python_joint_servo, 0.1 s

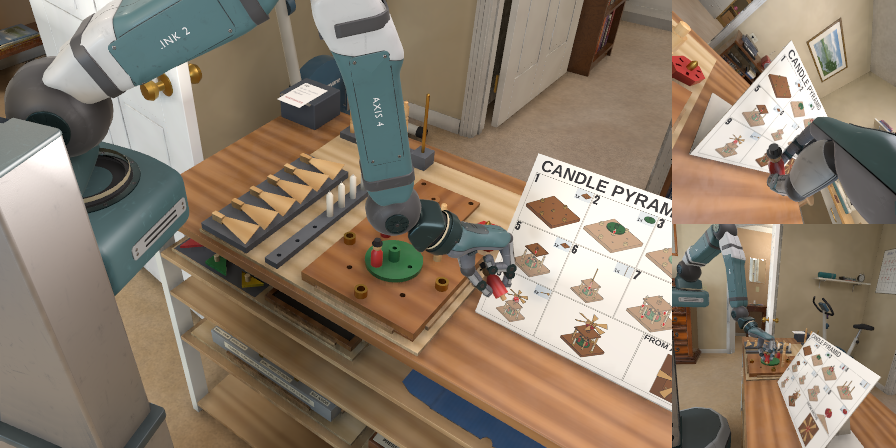R joints 63 54 116 -45 -18, 320 -505 156, -2 -38 -93, 64 -72 28, 8, tips 15 31 124, 15 63 125, 7 44 63. Torso joints 810. Base. Camera -418 -545 843, 72 30 -63, 38 -92 -1
arm.servo_j([1.103, 0.941, 2.018, -0.780, -0.313])
arm.gripper.move(0.008)
arm.move_thumb(0.015, 0.031, 0.124)
arm.move_index(0.015, 0.063, 0.125)
arm.move_middle(0.007, 0.044, 0.063)
torso.move(0.810)
base.move(0.000, 0.000, 0.000)

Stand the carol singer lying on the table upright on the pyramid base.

arm.servo_j([1.087, 0.906, 2.080, -0.795, -0.136])
arm.gripper.move(0.000)
arm.move_thumb(0.015, 0.039, 0.122)
arm.move_index(0.016, 0.055, 0.123)
arm.move_middle(0.007, 0.045, 0.063)
